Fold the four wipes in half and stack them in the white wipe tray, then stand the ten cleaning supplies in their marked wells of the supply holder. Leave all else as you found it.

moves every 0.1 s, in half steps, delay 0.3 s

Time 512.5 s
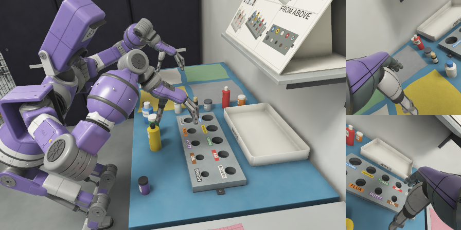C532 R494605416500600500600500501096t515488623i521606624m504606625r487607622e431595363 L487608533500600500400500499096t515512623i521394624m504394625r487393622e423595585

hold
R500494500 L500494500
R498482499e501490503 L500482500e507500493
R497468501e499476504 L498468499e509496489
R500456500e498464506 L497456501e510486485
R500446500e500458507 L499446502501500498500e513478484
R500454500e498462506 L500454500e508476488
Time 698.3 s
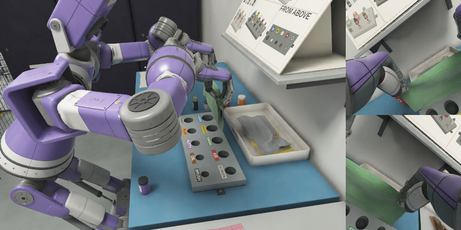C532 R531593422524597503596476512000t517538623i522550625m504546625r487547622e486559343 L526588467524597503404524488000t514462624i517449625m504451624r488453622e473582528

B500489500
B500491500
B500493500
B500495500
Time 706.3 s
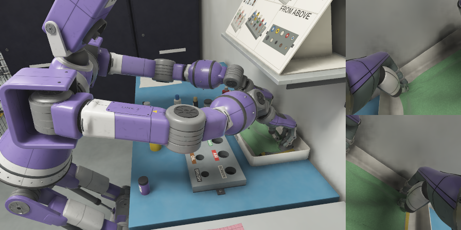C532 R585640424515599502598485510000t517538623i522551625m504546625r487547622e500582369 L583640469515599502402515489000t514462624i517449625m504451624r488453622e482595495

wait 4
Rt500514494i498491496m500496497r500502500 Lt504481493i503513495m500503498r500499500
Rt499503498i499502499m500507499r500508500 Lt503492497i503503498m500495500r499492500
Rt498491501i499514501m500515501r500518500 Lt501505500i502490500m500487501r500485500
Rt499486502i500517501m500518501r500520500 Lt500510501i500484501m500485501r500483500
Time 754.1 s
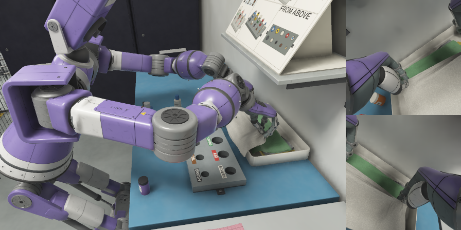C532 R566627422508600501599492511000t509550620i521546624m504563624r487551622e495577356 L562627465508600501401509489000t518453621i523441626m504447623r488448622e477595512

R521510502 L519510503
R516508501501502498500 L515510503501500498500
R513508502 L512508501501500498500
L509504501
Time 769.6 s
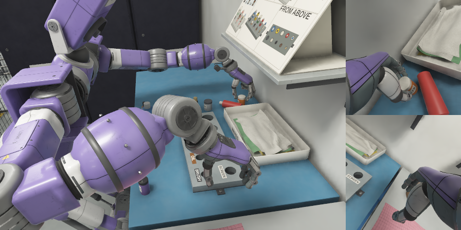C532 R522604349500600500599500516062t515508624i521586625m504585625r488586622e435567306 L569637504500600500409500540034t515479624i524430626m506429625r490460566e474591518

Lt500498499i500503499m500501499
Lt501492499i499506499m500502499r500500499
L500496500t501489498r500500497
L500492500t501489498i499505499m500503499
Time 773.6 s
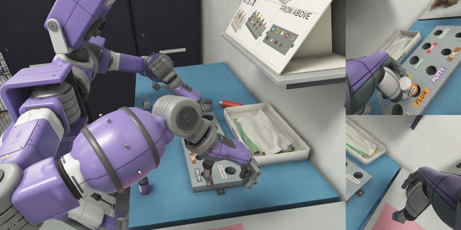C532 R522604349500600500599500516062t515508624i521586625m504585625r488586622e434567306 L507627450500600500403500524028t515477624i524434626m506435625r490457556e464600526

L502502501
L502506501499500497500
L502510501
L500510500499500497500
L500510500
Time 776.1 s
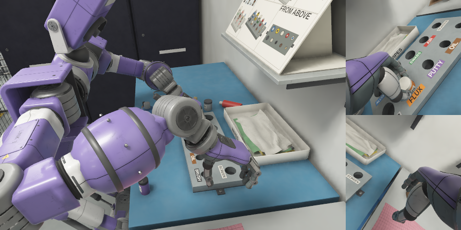C532 R522604349500600500599500516062t515508624i521586625m504585625r488586622e434567306 L507636450502600500403502524027t515477624i524434625m506435625r490457556e460605527

Lt502491498i499506499m500503499
Lt500498500i500501500m500501500
Lt500501500i500499500m500499500
Lt500501500i500499500m500498500
Lt500502500i500498500m500498500
Lt500502500i500498500m500497500
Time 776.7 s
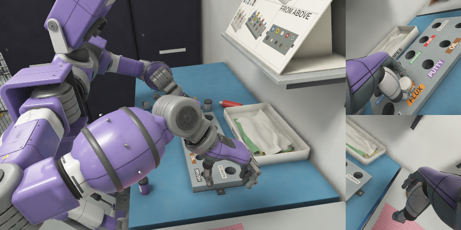C532 R522604349500600500599500516062t515508624i521586625m504585625r487586622e434567306 L507636450502600500403502524029t515478624i525433625m506434625r490457556e460605527

Lt500506500i500492500m500492500r500501502
Lt500504500m500492500r500501505
Lt500502500i499494500r500502508
hold
Lm500499500r500501505
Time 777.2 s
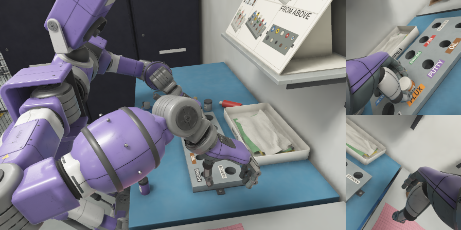C532 R522604349500600500599500516062t515508624i521586625m504585625r488586622e434567306 L507636450502600500403502524039t515482624i525428626m506428625r490458557e460605527

hold
hold
Lr500500501
hold
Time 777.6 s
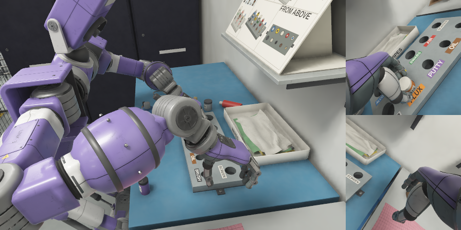C532 R522604349500600500599500516062t515508624i521586625m504585625r488586622e434567306 L507636450502600500403502524044t515483624i524424626m506424625r490460565e460605527

Lt500504500i500496500m500496500
L499494502
L499488502
L500478500
L501470498
L500462500
L498458511
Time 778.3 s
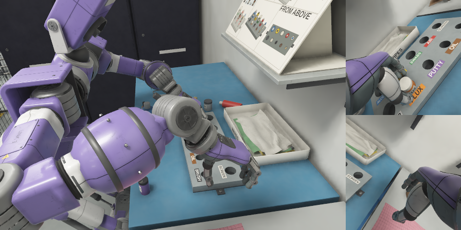C532 R522604349500600500599500516062t515508624i521586625m504585625r488586622e434567306 L507635450502600500403502524051t515486624i524420626m506420625r490460566e460605527

L493456529501500503500
L486458546499502504500
L484470557
L485480559
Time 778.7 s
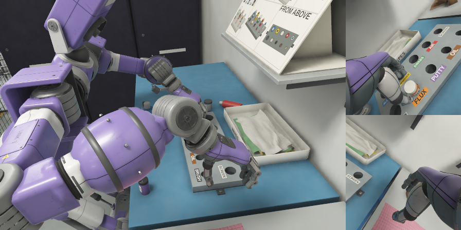C532 R522604349500600500599500516062t515508624i521586625m504585625r488586622e434567306 L507628451502600500403502524052t515487624i524420626m506420625r490460566e462602527

L485488559500502500500e449474552
L484492561e443470553
L481494564
L482494563501502503500
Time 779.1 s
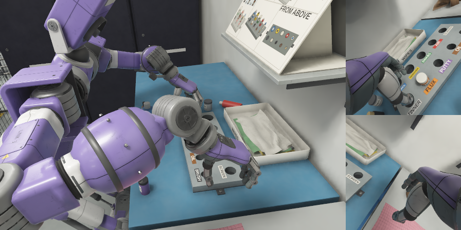C532 R522604349500600500599500516062t515508624i521586625m504585625r488586622e434567306 L504621462500600500403500525052t515487624i524420626m506420625r490460566e456597536

L481494564
L481496564
L482498563
L482500563
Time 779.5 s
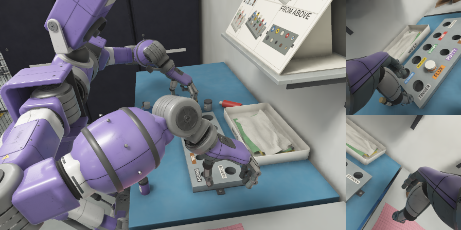C532 R522604349500600500599500516062t515508624i521586625m504585625r488586622e434567306 L500619475500600500404500526052t515487624i524420626m506420625r490460566e443590547

L482504563500500500500
L485510559
L486522546
L491530528
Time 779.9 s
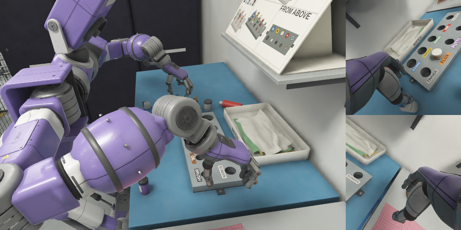C532 R522604349500600500599500516062t515508624i521586625m504585625r488586622e434567306 L496619489500600500404500527052t515487624i524420626m506420625r490460566e427582554

L497532512
L499530504
L500522500
L498514499
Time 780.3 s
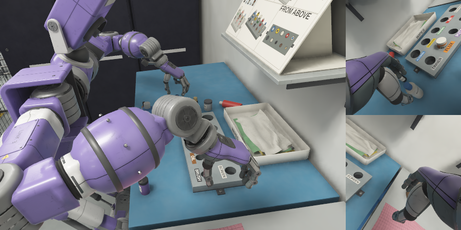C532 R522604349500600500599500516062t515508624i521586625m504585625r488586622e434567306 L493622498500600500404500527052t515487624i524420626m506420625r490460566e415575557

hold
hold
L504500501t500498500i500501500m500501500
L507500500501502498500t500494500i500505500m500505500
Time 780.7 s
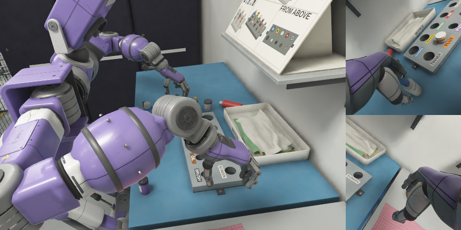C532 R522604349500600500599500516062t515508624i521586625m504585625r488586622e434567306 L493627499499600500404500527052t515487624i524420626m506420625r490460566e414576557

hold
Lt500495500i500505500m500505500
Lt500496500i500505500m500505500
Lt500496500i500505500m500505500
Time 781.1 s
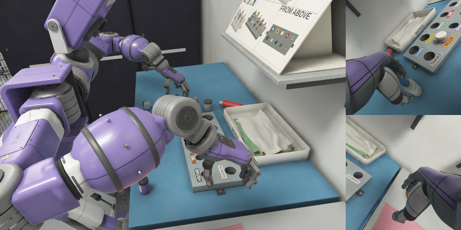C532 R522604349500600500599500516062t515508624i521586625m504585625r488586622e435567306 L494628499500600500404500527051t515486624i524420626m506420625r490460566e415576557

Lt500496500i500506500m500505500
Lt500496500i500506500m500505500
Lt500496500i500506500m500505500
Lt500496500i500506500m500505500
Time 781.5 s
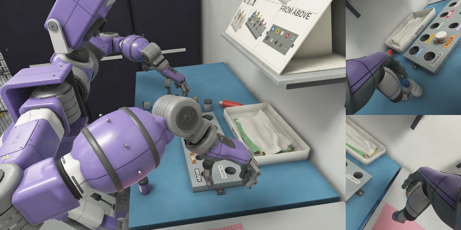C532 R522604349500600500599500516062t515508624i521586625m504585625r487586622e435567306 L494628499500600500404500528036t515479624i524428626m506428625r490460566e415577557

Lt500495500i500506500m500505500
Lt500495500i500506500m500505500
Lt500495500i500506500m500505500
Lt500495500i500506500m500505500
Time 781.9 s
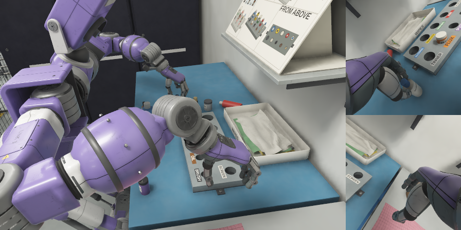C532 R522604349500600500599500516062t515508624i521586625m504585625r488586622e435567306 L494628499500600500404500528026t515475625i524434626m506433625r490460566e415577557

Lt500495500m500505500
Lt500500499i500501499m500505500
L500500500t500500499m500505500
Lm500506499
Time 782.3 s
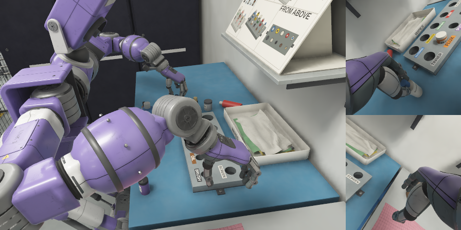C532 R522604349500600500599500516062t515508624i521586625m504585625r488586622e435567306 L494628499500600500404500528015t515470625i524441626m506439625r490460566e415577557

L500500500t500499500m500506500
L500498500t500495500i499501500m500502499
L500494500t501490498i499504499m500503498r500500498
L500486500t501486496i499506498m499505496r500500497
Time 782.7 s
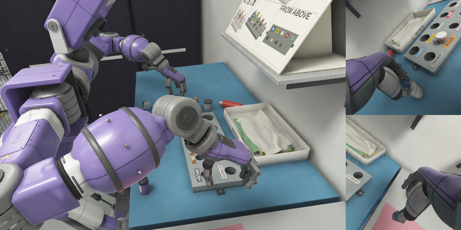C532 R522604349500600500599500516062t515508624i521586625m504585625r488586622e435567306 L494628499501600500404500528014t515471624i524442625m506444626r490460566e415576557

L501476498498500499500t501489497
L504470498t500492498m500503498r500500497
L505466496r500500497
L511462488t501491497i498507497
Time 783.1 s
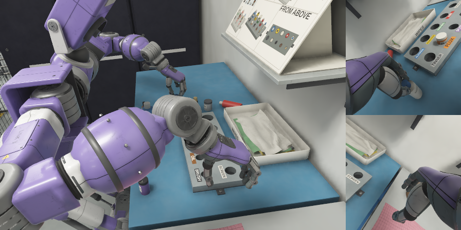C532 R522604349500600500599500516062t515508624i521586625m504585625r488586622e435567306 L494626499500600500404500528010t515469624i524442626m506446625r490460564e415576557

L517458475t501489496i498508497r500500497
L527458460500502500500t501488496m500503499e563526489
L531464446r500499497
L534474438500502500500t501489497
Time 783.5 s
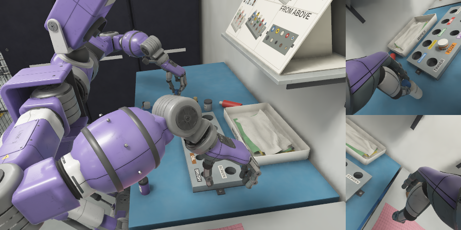C532 R522604349500600500599500516062t515508624i521586625m504585625r488586622e435567306 L495619498501600499404501528009t515469624i524442625m506447624r490460561e417576557

L532486437500504500500r500499498
L531492434
L532492430500502500500
L532494430500502500500r500499499
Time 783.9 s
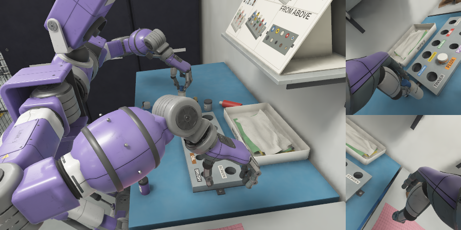C532 R522604349500600500599500516062t515508624i521586625m504585625r488586622e434567306 L501612489501600499404501529009t515468624i524442625m506447624r490459558e433583553

L531494427500504500500
L531496427e570506445
L530498426500502500500e565500445
L528498425501504498500
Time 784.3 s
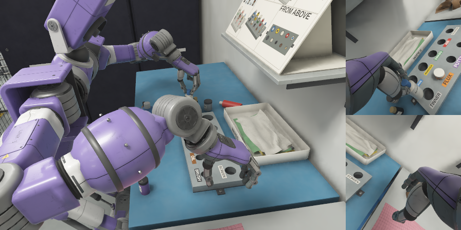C532 R522604349500600500599500516062t515508624i521586625m504585625r488586622e435567306 L507610475500600499405500531009t515468624i524442625m506447624r490458557e451589543

L526498424i498509497m500502499r500499500
L524498427498504499500
L525500426
L524502427498504499500
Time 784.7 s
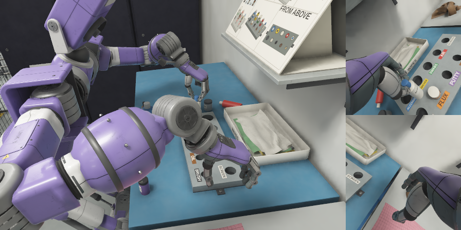C532 R522604349500600500599500516062t515508624i521586625m504585625r488586622e435567306 L515609457500600500406500533009t515468624i524442625m506447624r490458556e466590530

L523502426
L521504425500504500500
L521504425500504500500
L521504425499504497500
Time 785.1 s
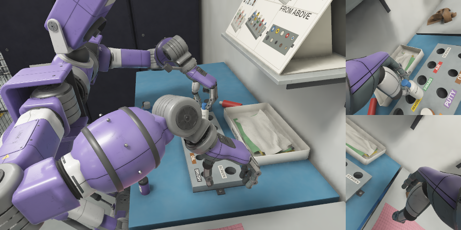C532 R522604349500600500599500516062t515508624i521586625m504585625r488586622e435567306 L520609441500600499407500536009t515468624i524442625m507447624r490457556e475590517

L521506425499504497500m499501500e522490438
L520508427500504500500
L520508427500504500500
L519508428498504499500
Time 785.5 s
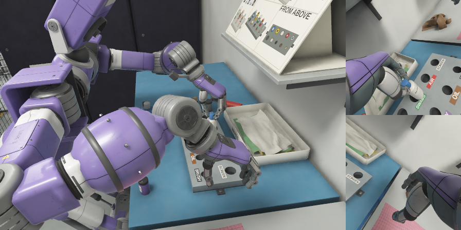C532 R522604349500600500599500516062t515508624i521586625m504585625r488586622e435567306 L525610425500600500408500538009t515468624i524442625m507447624r490457556e482590502

L518508433498504499500
L517510442
L514510449498502499500
L512512457e504484469
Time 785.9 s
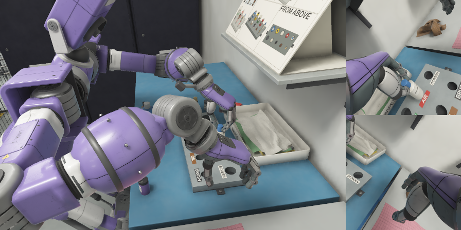C532 R522604349500600500599500516062t515508624i521586625m504585625r488586622e435567306 L529612409500600500409500541009t515468624i524442625m506447625r490457556e486588488

L510514463501502498500e504474479
L509512472501502498500t502490498e503480481
L507510478t502492498m501501500e502486482
L504508486t502493498i498508497m501500500e502486494
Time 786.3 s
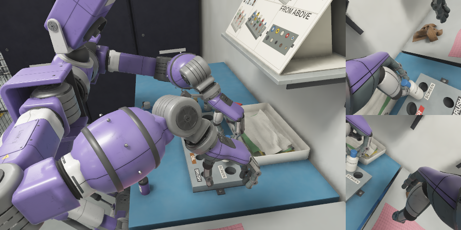C532 R522604349500600500599500516062t515508624i521586625m504585625r488586622e435567306 L532614399500600499409500542009t514468624i524442625m506447625r490457556e487586478

L503504492e502486497
L501502496e501490503
Lt501492498e500498500
hold
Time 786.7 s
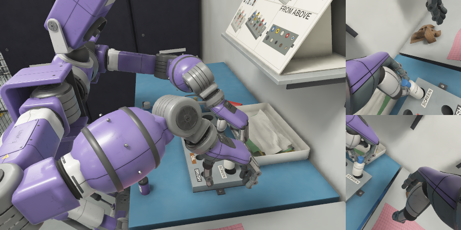C532 R522604349500600500599500516062t515508624i521586625m504585625r488586622e435567306 L534617393501600500410501543009t515468624i524442625m506447625r490457556e487582475

hold
hold
L501502503497502498500
L499508504496502495500e502498516
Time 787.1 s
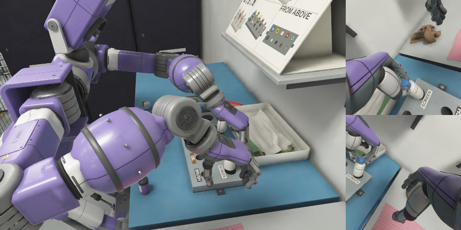C532 R522604349500600500599500516062t515508624i521586625m504585625r488586622e434567306 L534617392501600500410501543010t515469624i524442625m506447625r490457556e487581474

L499510504496500495500e502492518
L501510503e502490511
L502510501498500499500e501492506
L502510501e502492501
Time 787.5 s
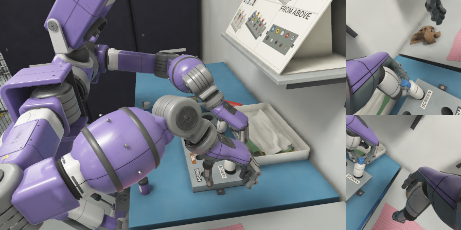C532 R522604349500600500599500516062t515508624i521586625m504585625r488586622e434567306 L534618393502600498410503544010t515469624i524442625m506447625r490457556e487581476

L500510500e502492501
L500512500e501492503
L500510500e501496503
L500512500
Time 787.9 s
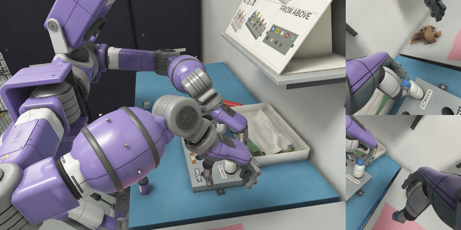C532 R522604349500600500599500516062t515508624i521586625m504585625r488586622e434567306 L534620393504600497410505544010t515469624i524442625m506447625r490457556e488580478

L500512500
L500510500
L500510500
L500510500
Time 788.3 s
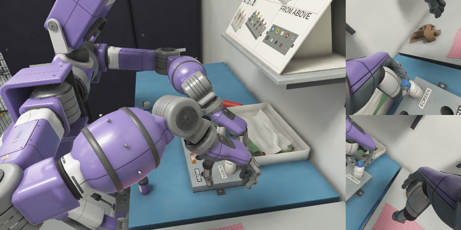C532 R522604349500600500599500516062t515508624i521586625m504585625r488586622e434567306 L534623393504600497410505544010t515469624i524442625m506447625r490457556e488579478

L500512500
L500512500t502490497i498508497
L500510500t502489497i498509497m500501500
L500510500t502488497
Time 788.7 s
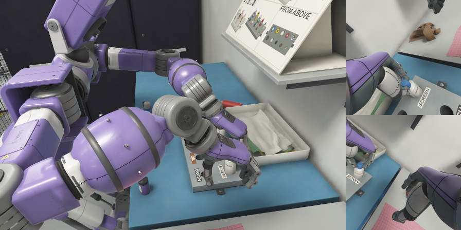C532 R522604349500600500599500516062t515508624i521586625m504585625r488586622e434567306 L534625393504600497410505544010t515469624i524442625m506447625r490457556e488580478

L500500500
hold
L500500500m500502499
hold
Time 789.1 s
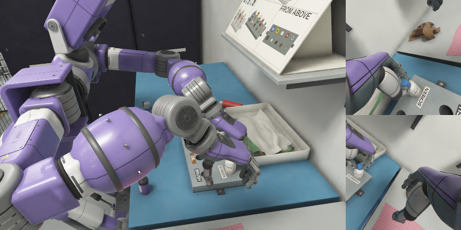C532 R522604349500600500599500516062t515508624i521586625m504585625r488586622e434567306 L534627393504600497410505544009t515469624i524442625m506447625r490457556e488581478

hold
hold
Lt502493498i498507497m500501499
Lt500498500i500502500m500501500
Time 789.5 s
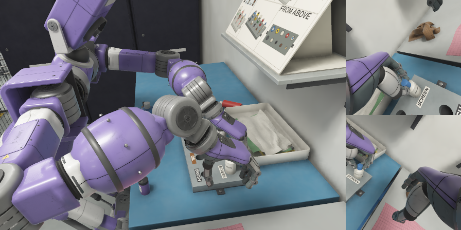C532 R522604349500600500599500516062t515508624i521586625m504585625r488586622e435567306 L534626393504600497410505544009t515468624i524442625m507446625r490457556e488581478

Lt500501500i500499500m500499500
Lt500501500i500498500m500498500
Lt500502500i500498500m500497500
Lt500502500i500498500m500497500
Lt500506500i500493500m500491500r500501502
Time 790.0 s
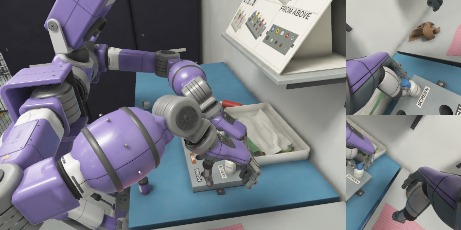C532 R522604349500600500599500516062t515508624i521586625m504585625r488586622e434567306 L534626393504600497410505544011t515469624i524441626m507446625r490457556e488581478

Lt500511500i500488500m500484500r500502506
Lt500508500r500503507
Lt500503500r500502507
hold
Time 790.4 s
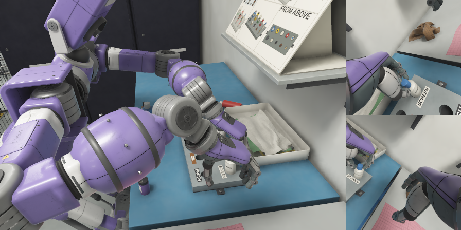C532 R522604349500600500599500516062t515508624i521586625m504585625r488586622e434567306 L534626393504600497410505544021t515474624i524436626m507440625r490457557e488581478

Li499500500r500500503
hold
hold
L500496500t500501500m500499500
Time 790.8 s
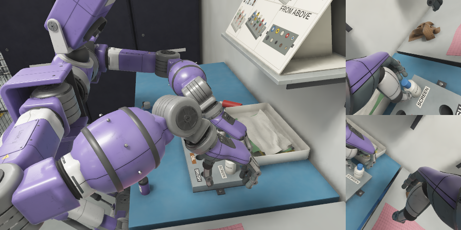C532 R522604349500600500599500516062t515508624i521586625m504585625r488586622e434567306 L534626393504600497410505544036t515479624i524427626m507428625r490460565e488581478

L500492500t500504500i500496500m500496500
L500482500
L500474500
L500468500e503472502
L499470502e504468501
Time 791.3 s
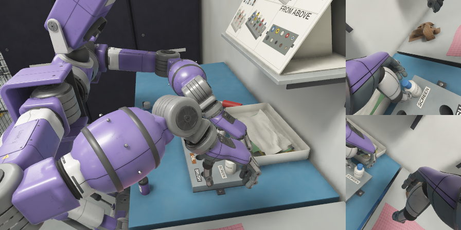C532 R522604349500600500599500516062t515508624i521586625m504585625r488586622e434567306 L534625393504600497410505544040t515480624i523426626m507426625r490460566e488581478

L498474511
L495478523502500501500
L489480546502498504500
L482484567504498505500
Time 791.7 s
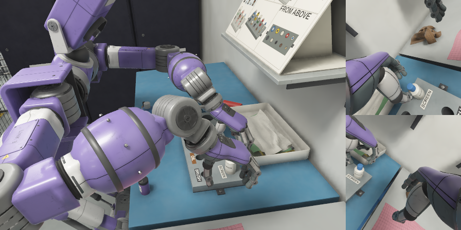C532 R522604349500600500599500516062t515508624i521586625m504585625r488586622e434567306 L534619393504600497410505544044t515482624i523424626m507424625r490460566e488576478

L480488585504498505500
L480492592504498505500e487492585
L480496588502498504500e483492580
L482498582e479498575
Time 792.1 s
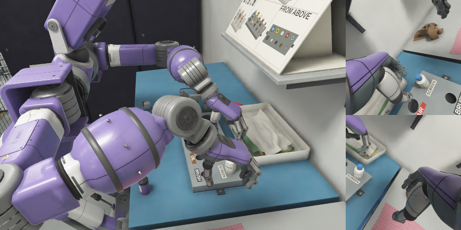C532 R522604349500600500599500516062t515508624i521586625m504585625r488586622e434567306 L531615404502600499410502543044t515482624i523424626m507424625r490460566e488574487

L484500578502498501500e475502574
L486502579e471502572
L486502579500498500500e466502573
L485502581499496502500e461500573
